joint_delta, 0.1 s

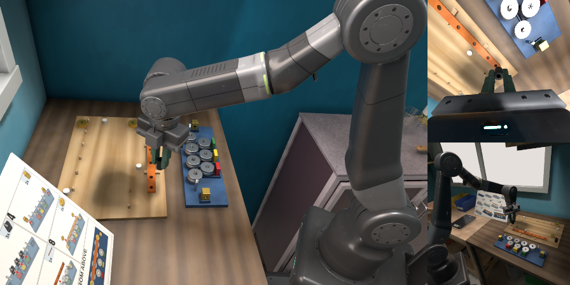R joints -15 36 81 0 63 -70, 572 66 970, 0 0 -100, -100 9 0, 16. Torso joints 443. Base. Camera 335 555 1509, 18 -75 -64, -92 -36 17

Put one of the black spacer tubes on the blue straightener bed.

R509463563501475394484 B500500500
